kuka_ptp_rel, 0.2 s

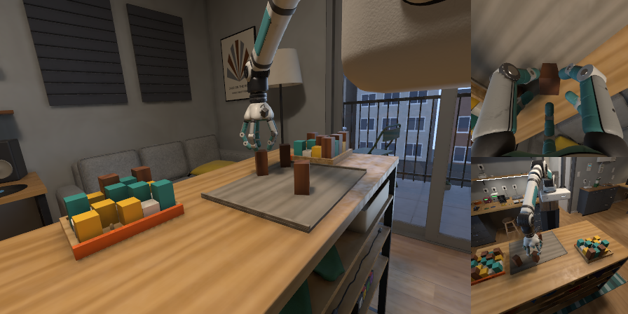R joints 20 65 58 0 57 -26, 719 -237 118, 0 0 -100, 100 10 0, 62, tips 0 -39 147, 37 -12 147, 23 31 147, -23 31 146, -37 -12 146. Torso joints 830. Base. Camera 122 285 257, 81 -55 -22, -58 -81 -8

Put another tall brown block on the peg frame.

PTP_REL {A1 0.06, A2 0.90, A3 -0.50, A4 -0.01, A5 -0.33, A6 0.95}
GRIP(54.7)
SET_thumb({thumb_x 0.0, thumb_y 5.6, thumb_z 0.0})
SET_index({index_x -5.1, index_y 2.0, index_z 0.1})
SET_middle({middle_x -2.9, middle_y -5.0, middle_z -0.1})
SET_ring({ring_x 3.1, ring_y -4.0, ring_z 0.1})
SET_little({little_x 4.3, little_y 2.0, little_z 0.1})
